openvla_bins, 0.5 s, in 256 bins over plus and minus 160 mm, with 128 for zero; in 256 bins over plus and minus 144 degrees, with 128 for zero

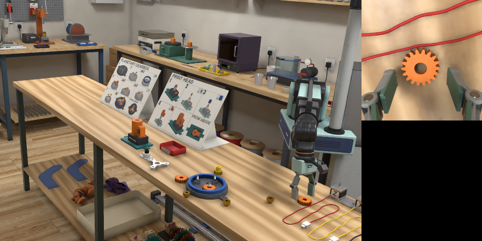R 432 261 1418, 2 98 18, -90 9 -43, 62. Base. Camera 707, 5 -95 -32

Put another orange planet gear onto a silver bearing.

128 133 130 128 128 128 165 128 128 128
